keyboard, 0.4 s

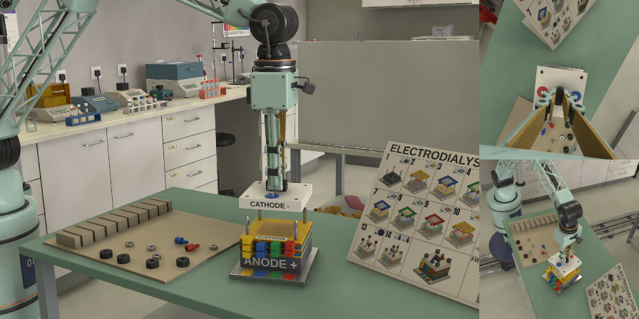R 73 340 1222, 0 100 0, -29 0 -96, 17. Base. Camera 1397, -1 23 97, 100 3 0

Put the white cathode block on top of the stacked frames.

> a1 f23 w2 x7
